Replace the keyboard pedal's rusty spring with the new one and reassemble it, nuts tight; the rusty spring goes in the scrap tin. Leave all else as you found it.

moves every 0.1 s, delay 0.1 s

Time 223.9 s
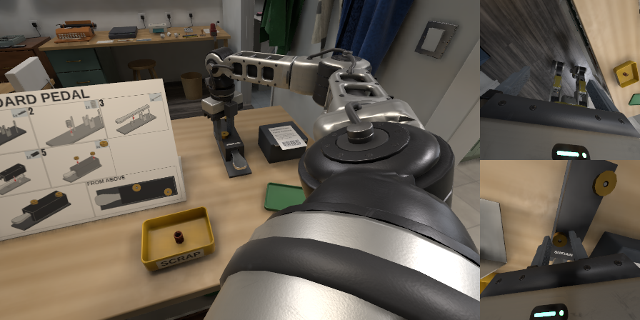C540 R489597392500600500573500568033e546538349 L409536231500600500549500587110e410495160 E439540

hold
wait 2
R500500500500523500500
R500500500500546500500
R500500500500555500500
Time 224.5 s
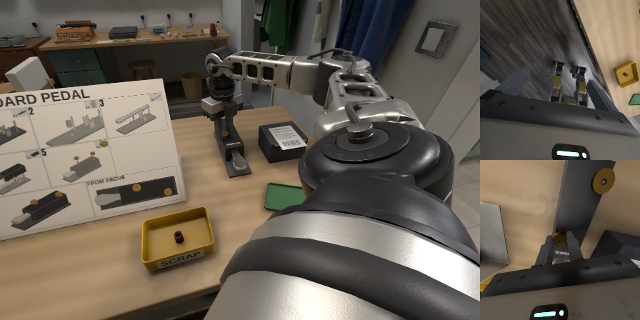C540 R489597392500600500587500549025e547538349 L409536231500600500549500587110e410495160 E439540

R500500500500556500500
R500500500500556500500
R500500500500556500500
R500500500500556500500
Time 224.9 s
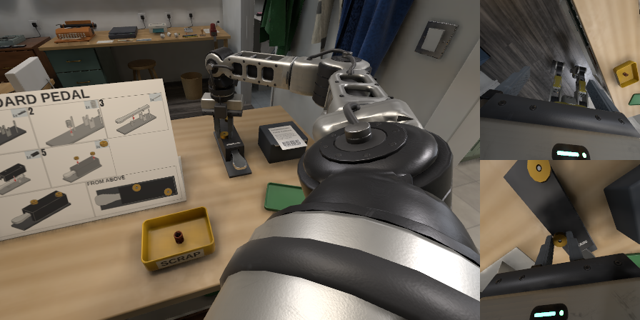C540 R489597392500600500598500480025e546538349 L409536231500600500549500587110e410495160 E439540

R500500500500556500500
R500500500500556500500
R500500500500556500500
R500500500500556500500e500496501
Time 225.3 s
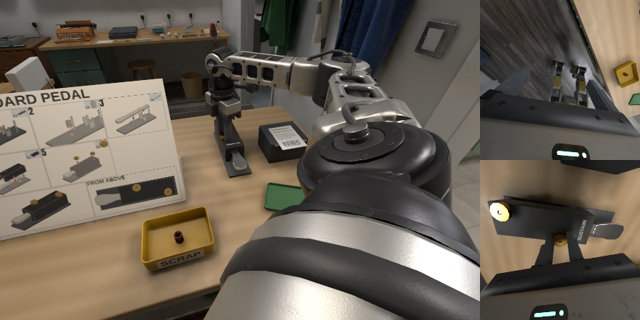C540 R489597392500600500551500414025e546538349 L409536231500600500549500587110e410495160 E439540

R500500500500555500500
R500500500500556500500
R500500500500556500500
R500500500500556500500
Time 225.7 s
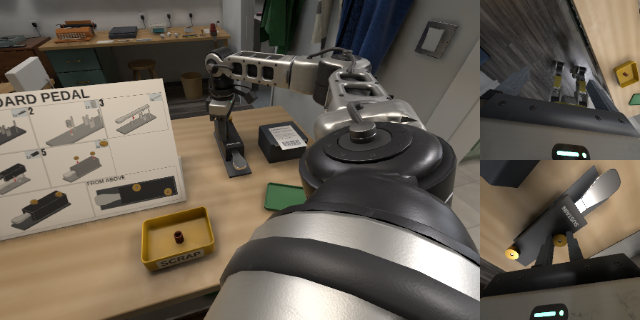C540 R489597392500600500471500404025e546538349 L409536231500600500549500587110e410495160 E439540

R500500500500556500500
R500500500500556500500
R500500500500556500500
R500500500500556500500
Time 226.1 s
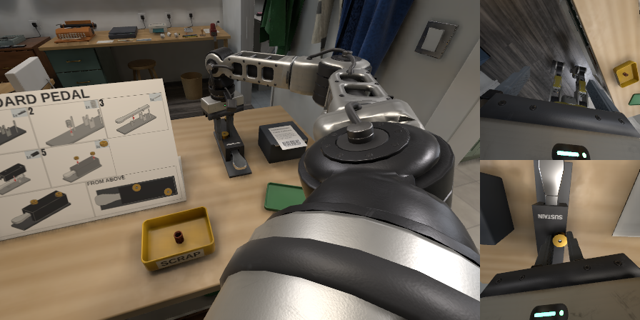C540 R489597392500600500410500456025e546538349 L409536231500600500549500587110e410495160 E439540

R500500500500555500500
R500500500500555500500
R500500500500556500500
R500500500500556500500
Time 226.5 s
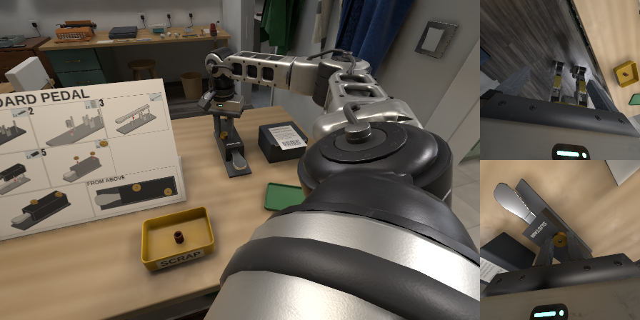C540 R489597392500600500407500536025e546538349 L409536231500600500549500587110e410495160 E439540

R500500500500556500500
R500500500500556500500
R500500500500556500500
R500500500500556500500
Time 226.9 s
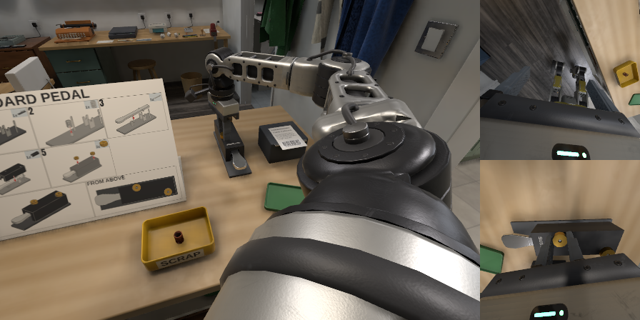C540 R489597392500600500464500593025e546538348 L409536231500600500549500587110e410495160 E439540

R500500500500552500510
R500500500500533500500
hold
R500500500500502500500
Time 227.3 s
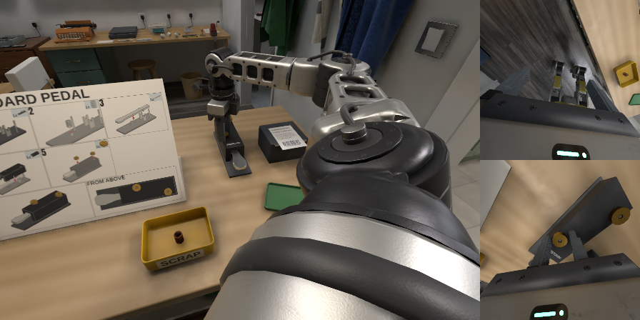C540 R489597392500600500533500594035e546539348 L409536231500600500549500587110e410495160 E439540

R500500500500496500500
R500500500500477500500e500495501
R500500500500457500500
R500499501500448500500
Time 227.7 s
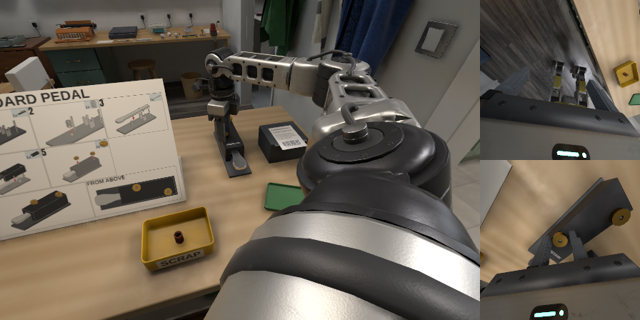C540 R489597392500600500520500598035e546538349 L409536231500600500549500587110e410495160 E439540

R501500500500446500500
R500500500500446500500
R500500500500446500500
R500500500500445500500
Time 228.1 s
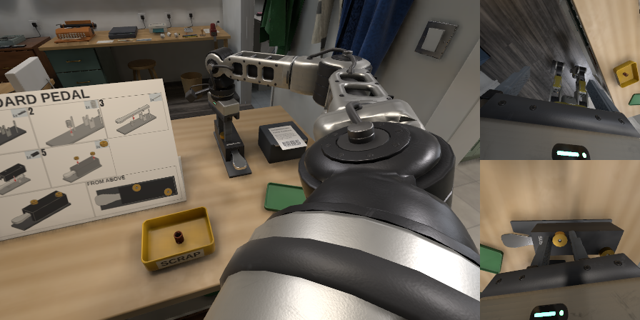C540 R489597392500600500445500583035e547538349 L409536231500600500549500587110e410495160 E439540

R500500500500445500500
R500500500500445500500
R500500500500446500500
R500500500500446500500
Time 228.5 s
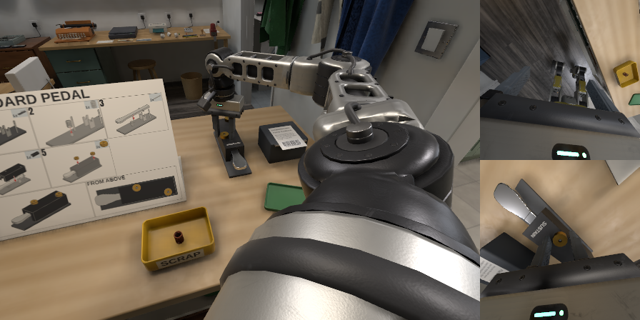C540 R489597392500600500401500517035e546538349 L409536231500600500549500587110e410495160 E439540

R500500500500446500500
R500500500500445500500
R500500500500445500500
R500500500500446500500
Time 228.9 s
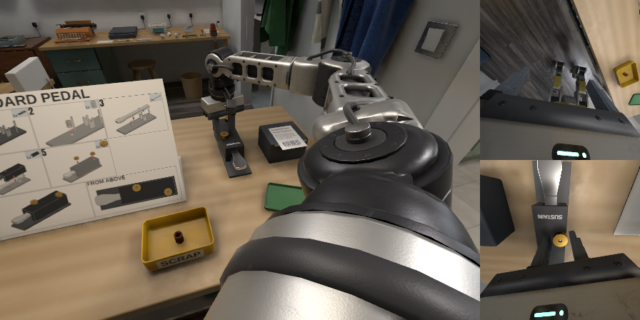C540 R489597392500600500419500441035e546538349 L409536231500600500549500587110e410495160 E439540

R500500500500446500500
R500500500500445500500
R500500500500445500500
R500500500500446500500
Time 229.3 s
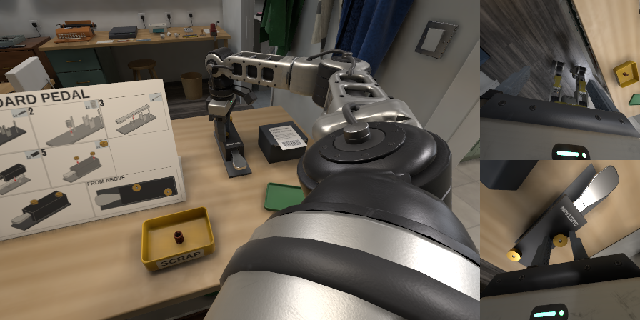C540 R489597392500600500487500401035e546538349 L409536231500600500549500587110e410495160 E439540

R500500500500446500500
R500500500500446500500
R500500500500445500500
R500500500500445500500e500496501
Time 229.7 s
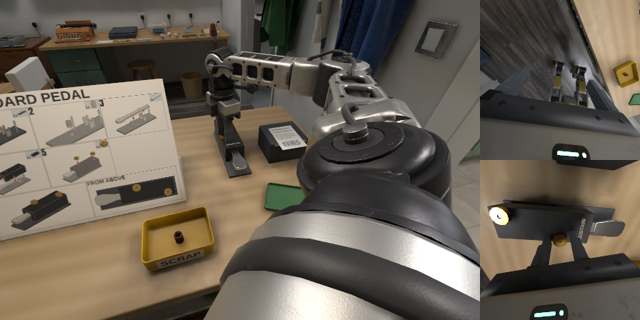C540 R489597392500600500563500422035e547538348 L409536231500600500549500587110e410495160 E439540

R500500500500446500500
R500500500500446500500
R500501500499449500500
R500500500499468500500
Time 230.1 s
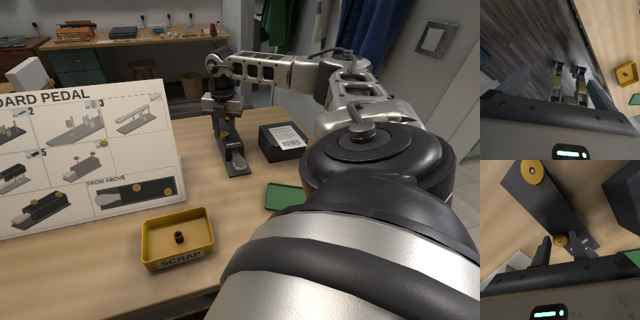C540 R489597392500600500600500492035e547538349 L409536231500600500549500587110e410495160 E439540

R500500500500488500500
hold
R500500500500500500480
hold
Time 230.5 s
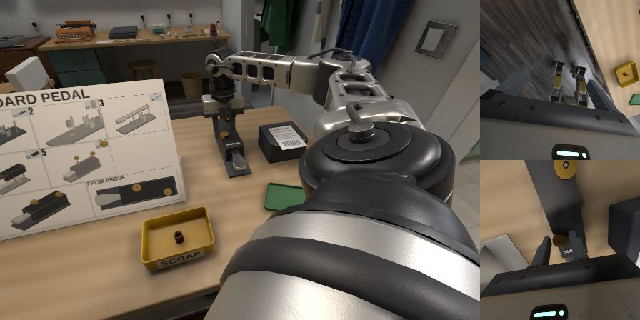C540 R489597392500600500598500521035e546538349 L409536231500600500549500587110e410495160 E439540

hold
hold
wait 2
R500500500500524500500
R500500500500547500500
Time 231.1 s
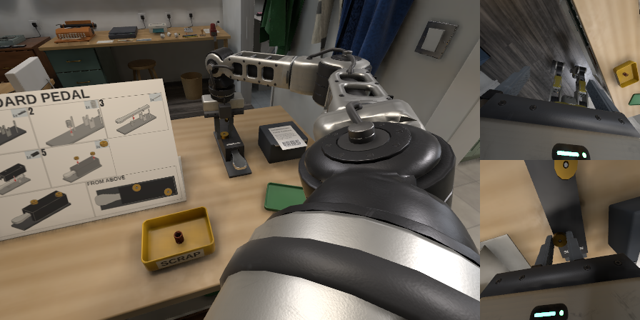C540 R489597392500600500599500517025e546538349 L409536231500600500549500587110e410495160 E439540

R500500500500556500500
R500500500500556500500
R500501500500556500500
R500501500500557500500
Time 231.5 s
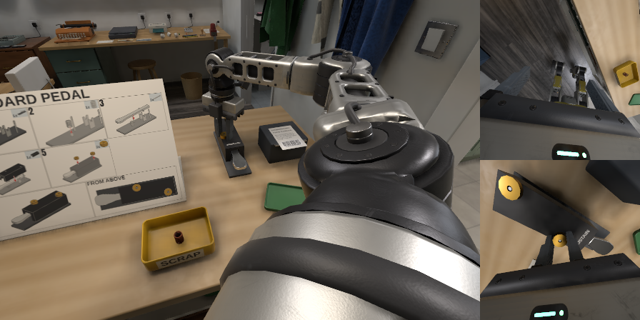C540 R489597392500600500580500440025e547538349 L409536231500600500549500587110e410495160 E439540

R500501500500557500500
R500501500500556500500
R500501500499556500500
R500501500499557500500
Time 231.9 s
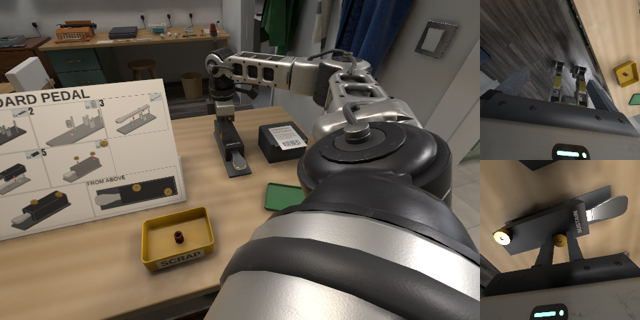C540 R489597392500600500498500400025e547538349 L409536231500600500549500587110e410495160 E439540

R500501500499557500500
R500502500500556500500
R500502500500556500500
R500502500499554500500
